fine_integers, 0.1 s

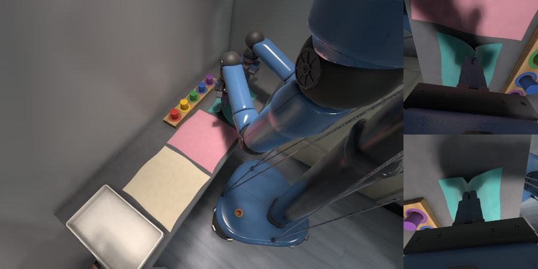R 382 -275 80, 1 0 -100, -100 3 -1, 2. L 386 -85 79, 1 -1 -100, 100 -3 1, 2. Base. Camera 107 490 748, 33 -46 -83, -82 -58 -1
38214,-27547,7964,-21886,22511,-103,228,38650,-8517,7938,22480,21834,10,246,0,0,0

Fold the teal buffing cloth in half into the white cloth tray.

38196,-27557,9829,-21706,22328,-425,108,38652,-8532,9850,22343,21694,413,383,1,7,1
